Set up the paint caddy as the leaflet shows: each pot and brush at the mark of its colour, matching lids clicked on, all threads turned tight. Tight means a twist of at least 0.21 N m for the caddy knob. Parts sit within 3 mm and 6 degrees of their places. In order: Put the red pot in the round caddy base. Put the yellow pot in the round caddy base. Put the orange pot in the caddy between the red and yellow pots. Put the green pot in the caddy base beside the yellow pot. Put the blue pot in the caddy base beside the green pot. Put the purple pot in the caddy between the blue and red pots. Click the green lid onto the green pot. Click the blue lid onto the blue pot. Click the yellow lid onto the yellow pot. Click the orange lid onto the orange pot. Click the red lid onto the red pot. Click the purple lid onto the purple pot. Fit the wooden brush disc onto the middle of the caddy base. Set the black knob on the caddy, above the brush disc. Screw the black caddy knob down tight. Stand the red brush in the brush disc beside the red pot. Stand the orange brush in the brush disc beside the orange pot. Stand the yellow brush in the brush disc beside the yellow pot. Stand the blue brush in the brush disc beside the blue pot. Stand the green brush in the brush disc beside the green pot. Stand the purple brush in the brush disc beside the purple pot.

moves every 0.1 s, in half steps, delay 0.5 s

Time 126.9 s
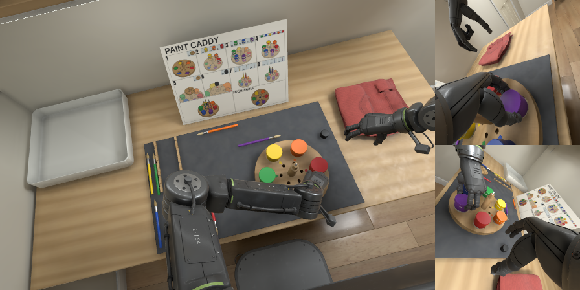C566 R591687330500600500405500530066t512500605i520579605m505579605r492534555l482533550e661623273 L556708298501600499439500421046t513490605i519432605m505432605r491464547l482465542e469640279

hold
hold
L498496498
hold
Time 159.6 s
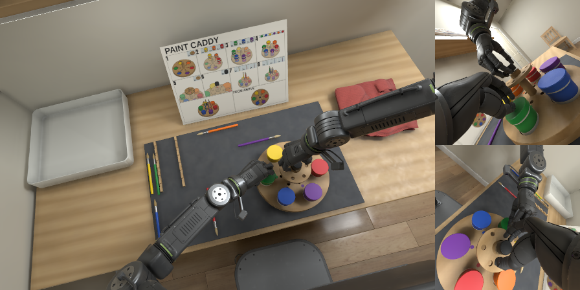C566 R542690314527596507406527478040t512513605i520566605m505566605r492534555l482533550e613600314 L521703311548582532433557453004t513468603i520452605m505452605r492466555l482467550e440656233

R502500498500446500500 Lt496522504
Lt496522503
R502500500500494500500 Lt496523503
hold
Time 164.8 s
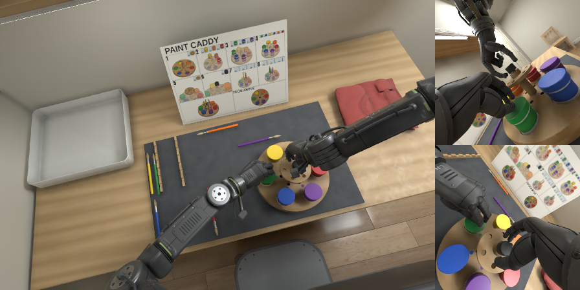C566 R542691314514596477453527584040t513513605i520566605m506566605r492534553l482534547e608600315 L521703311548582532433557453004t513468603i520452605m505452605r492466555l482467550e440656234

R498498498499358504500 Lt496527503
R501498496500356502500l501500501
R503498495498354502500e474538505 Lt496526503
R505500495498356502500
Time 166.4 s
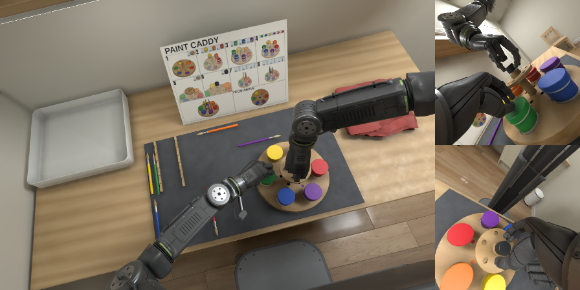C566 R542690313501597526493526404040t513513605i520566605m505566605r492534555l482532550e604607315 L521703311548582532433557453003t513467604i520452605m505452605r492466555l482467550e440656234

Rt501517494i498493497m500495497r500500499l500501498
R502500498500504500500t504533485i498485494m499487493r500500497l501500498
R500500498500520500500t506541478i498480492m499482491l501500498
R498498498500546500500t506539478r500500498l501500498e515490499
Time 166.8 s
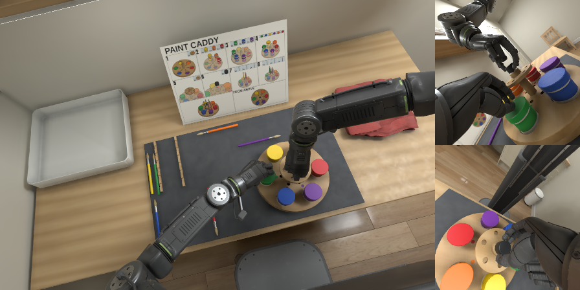C566 R542690313502597526492526404025t513520605i520558605m505558605r492534555l482532550e604607315 L521703311548582532433557453003t513467603i520452605m505452605r492466555l482467550e440656234

R496498499500580500500t506541477i496480492m500479490r500500498l501500498
R496498499502612498500r500500498l500500498 Lt496524503
R494498501502632500500t507541476r500500498l500500498e538472494
R493500503502642500500i500478491m504482491r500500498l500500498
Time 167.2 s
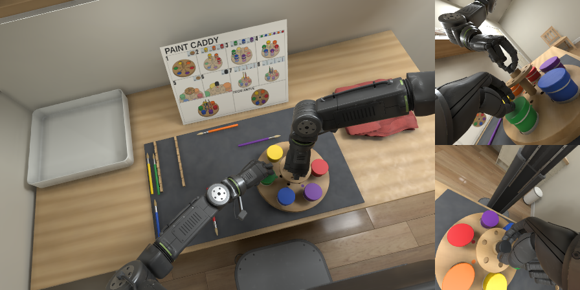C566 R542690314502597526490526404020t512523604i520555604m505557604r492534553l482533549e604607315 L521703311548582532433557453003t513467603i520452605m505452605r492466555l482467550e440656234

R495500505500644500500e532476493 Lt497523503e508506500
R497500503500644500500t503541476r500501498l500501498
R500500502500644502500 Lt497523504
R500500502500644500500t503540478i497480492m500481491 Lt497522504
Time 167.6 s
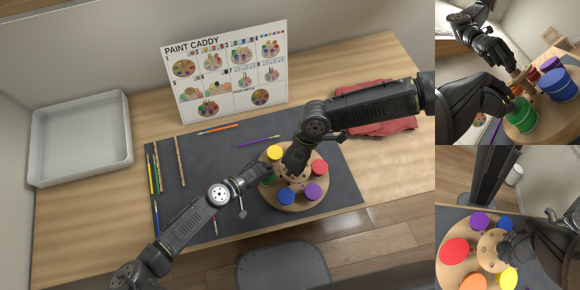C566 R542690313515596522446527420019t513523604i516556604m500554604r492534551l482533546e608606315 L521703311547582532433557453004t513468603i520452605m505452605r492466555l482467550e440656234

R500500502500646500500t505538480i497481493m499481492r500501499l500501499
R501500504500646500500t508537481i496483494
R503500507500646500500t511535482i496485494m499481492e495552497 Lt497523503
R505500507500646498500t511534484i497485494r499501499e472536504
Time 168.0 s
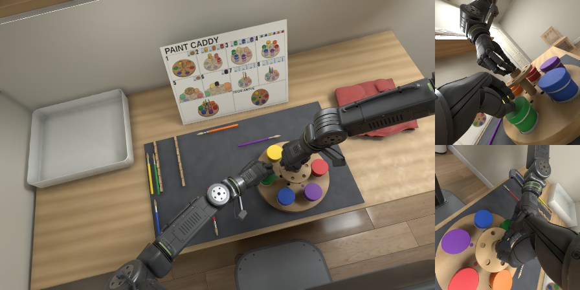C566 R542690314527596504404527488020t513523604i520555604m505556604r492534549l482534544e614602314 L521703311548582532433557453003t513467603i520452605m505452605r492466555l482467550e440656234

R505500505500646498500t509533484m502482492e444502514 Lt496524503
R504500501501646496500t509533485m499483493e413460524
R504500501501638496500t509532486i497486495e401436523 Lt496524502
R504500501501624496500e398426516 Le511510496
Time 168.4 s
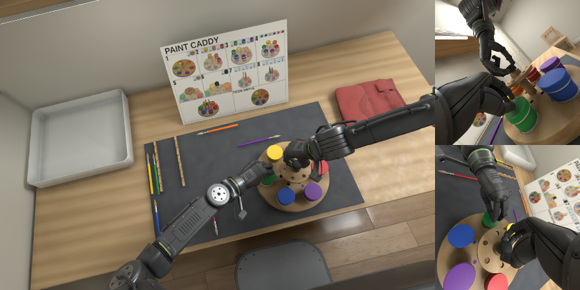C566 R542690313519596482428526564019t508523604i520554605m502557604r492535548l482535543e618608312 L521703311547582532433557453003t513467604i520452605m505452605r492466555l482467550e440656234

R504498501500594498500e421440507 Lt496525502
R502498500500554498500t509533485i496485494
R502498500498524498500t509534484i496484494m499482493
Rt509535483m499482492
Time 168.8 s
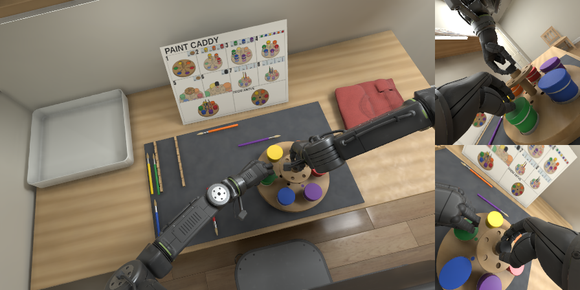C566 R542690314498596473502527596020t509523604i521554605m505557605r491536547l482535543e611610314 L521703311547582532433557453003t513467604i520452605m505452605r492466555l482467550e440656234

hold
Lt496526503
Rt504528489i499486496m501488495
R500500500t501510498i500495499m501496499
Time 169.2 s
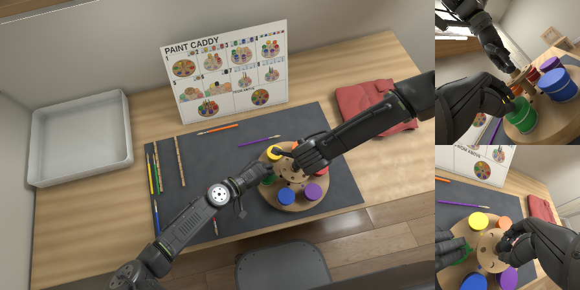C566 R542691314486597478548526584020t511523604i520554605m505557605r491536547l482535543e598600316 L521703311548582532433557453003t513467603i520452605m505452605r492466555l482467550e440656234

R500500502500498500500t499499500i500501500m500501500
R500500502500496500500m500502500 Lt497527503
R498500500500490500500t500499500i499502500m500503500
R498500500498466500500t500499500i500502500m500503500
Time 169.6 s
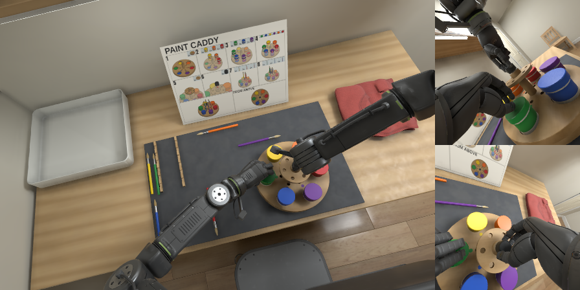C566 R542690314487597478550526583020t514522604i519555605m503555605r491536547l482535543e597599316 L521703311548582532433557453003t513467603i520452605m505452605r492466555l482467550e439656234

R498500500498436500500t500494499i500506500m500506500r500499501l500500501
R498500500498402500500t500492499i501509500m501508500r501498503l501498502
R496500499500376502500t500494500i501506500m502506500r500499505l500498504e562510495
R496500499500362502500l500499503e577524493
R498500498500358502500r500500502l500500502e580530489 Lt496526503
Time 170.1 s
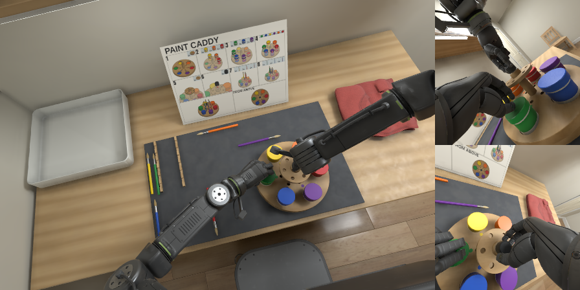C566 R542690314487597478548526584024t513520605i519557605m503557605r491536547l482535543e597599316 L521703311548582532433557453003t513467603i520452605m505452605r492466555l482467550e440656234

R499500496502356502500t500501500m501500500r500500502l501500501e566522488
R499500496502356502500l501500501e556514488
R499500496500356502500r500500502l500500501e535504491
R499500496500356502500r500500502l500500501e511496496
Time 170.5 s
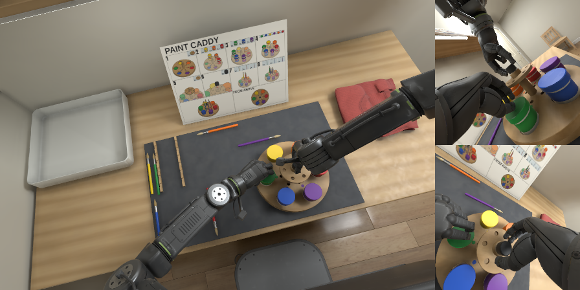C566 R541690314500596473502527596039t513513604i520565605m504565605r492534550l482533545e601598316 L521703311548582532433558453004t513468603i520452605m505452605r492466555l482467550e440656234

R499500496500356502500l500500501
R499498496499356504500l500500501
R498498498499356504500r500500501l500500501
R501498496498356502500l501500501
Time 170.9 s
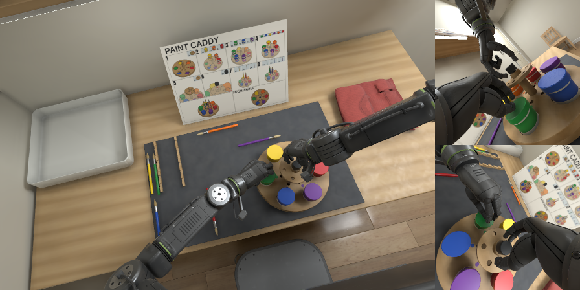C566 R542691314521596482429527565040t513513604i520565605m505565605r492534553l482533547e613602314 L521703311548582532433557453004t513468603i520452605m505452605r492466555l482467550e440656234

R503498495498354502500
R505498495496356501500e464532506 Lt497526503
R503500497498368502500
R502500498498388500500
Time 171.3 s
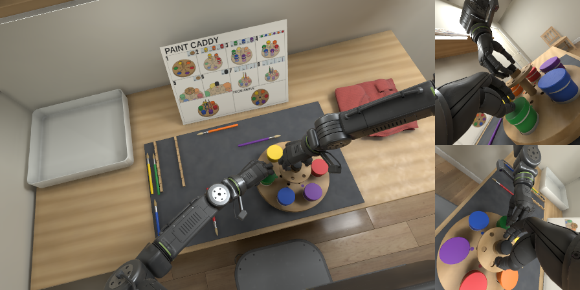C566 R542691313527596504405528489040t513513604i520565605m505565605r492534555l482533549e613600314 L521703311548582532433557453004t513468603i520452605m505452605r492466555l482467550e439656234

R502500498498426500500
hold
hold
hold
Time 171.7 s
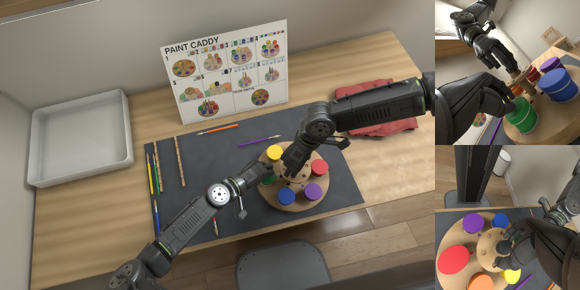C566 R542691314515596523446527420040t513513604i520565605m505565605r492534555l482533550e610606315 L521703311547582532433557453004t513468603i520452605m505452605r492466555l482467550e439656234

hold
Rt500503500i500497500m500498500
R500500500502502500500t500508500i500492500m500492500
R500500500502504500500t500512500i500488500m500489500
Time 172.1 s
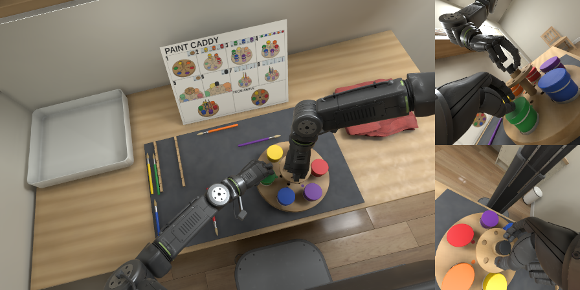C566 R542690314502597526492526404040t513513604i520565605m505565605r492534555l482533550e605608315 L521703311548582532433557453003t513467603i520452605m505452605r492466555l482467550e440656234

Rt500511500i500490500m500489500
R500500500500504500500t500509498i499496499m500497499r500500499
R500500500500508500500t502525490i498489496m499491495r500500498l500500498
R500500500500532500500t505539480i497482492m499483491e508492500 Lt496527503
R498500500500562500500t506540477i497480491m499481490r500500498
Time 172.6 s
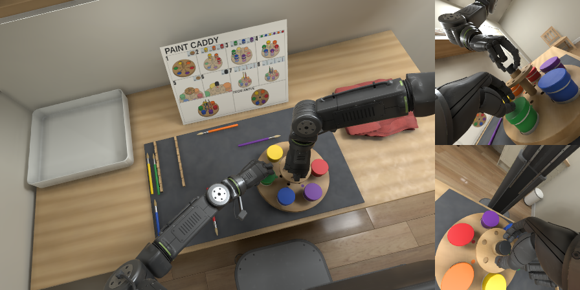C566 R542690313501597526492526404033t513516604i520562605m505563605r492534555l482533550e605608315 L521703311548582532433557453004t513468603i520452605m505452605r492466555l482467550e440656234

R496500499500598500500t506541477i497478491m499478490r500500498l501500498 Lt496527502
R494500501500622500500t506541476r500500498e538478494
R495500503500638500500r500500498l501500498
R497500503500642500500i498479492r500500498l500500498e530470494
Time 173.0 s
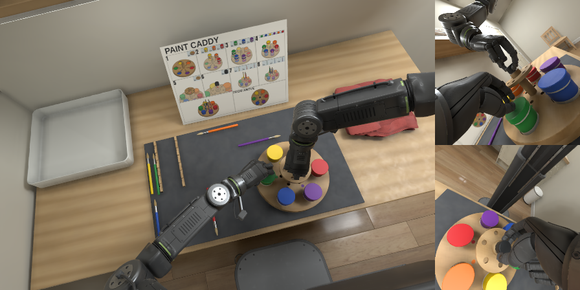C566 R542690314502597526490526404022t513522604i520556605m505557605r492534555l482533549e605608315 L521703311548582532433557453004t513468603i520452605m505452605r492466555l482467550e440656234

R497500505500644500500t506540478i498480492m495479490r500500498e528482494 Lt497527503
R499500506500644500500t507538480i498482493r500500498l500500498
R499500506500644500500t508536482i498483494m494481492r500500498l500501499
R499500506500644500500t509534484i497485495r500501498l500501499 Lt497526503
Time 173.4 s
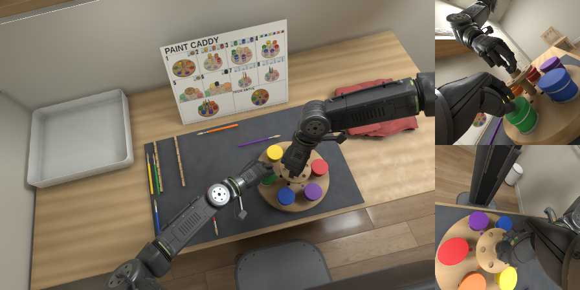C566 R542691313515596522446526420021t513522604i519555605m510557605r492534552l483533547e609606315 L521703311548582532433557453004t513468603i520452605m505452605r492466555l482467550e439656234

R501500506502646498500t508533485
R502500509502648498500t506531486i498486495m500483493l500501499
R505500507502648498500r500501499e485544501 Lt498525503
R505500505502646500500t503532485i498484494e457518509
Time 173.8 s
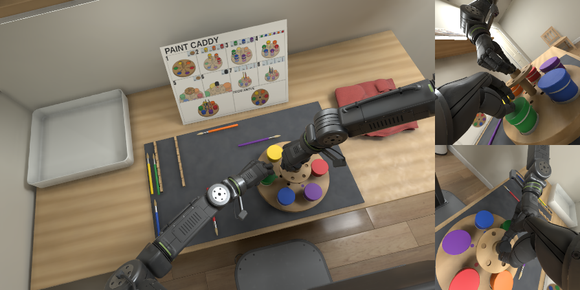C566 R542691314526596503404527488020t510523604i520554605m511557605r492534550l482533544e615602314 L521703311548582532433558453004t513468603i520452605m505452605r492466555l482467550e440656234

R504500501500646498500i497485495e430480519 Lt498524503
R504500501500642498500e405442524
R504500501498630498500e398426518 Lt498523504
R504500499500612498500e408430510
